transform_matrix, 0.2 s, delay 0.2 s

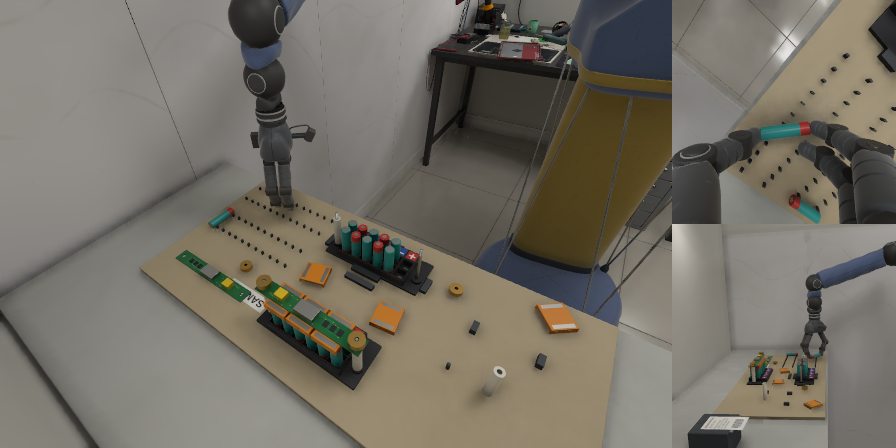R 646 -740 50, 2 0 -100, 87 49 2, 53, tips 0 -39 177, 15 42 178, -15 30 177. Base. Camera 1147 -312 529, -64 -37 -67, -46 88 -5
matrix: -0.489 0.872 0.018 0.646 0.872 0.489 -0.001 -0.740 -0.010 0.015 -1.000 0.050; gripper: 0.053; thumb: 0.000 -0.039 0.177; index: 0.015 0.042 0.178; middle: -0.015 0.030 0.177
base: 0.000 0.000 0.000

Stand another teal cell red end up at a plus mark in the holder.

matrix: -0.734 0.679 0.008 0.644 0.679 0.734 0.004 -0.720 -0.003 0.008 -1.000 0.052; gripper: 0.038; thumb: 0.000 -0.031 0.175; index: 0.015 0.028 0.176
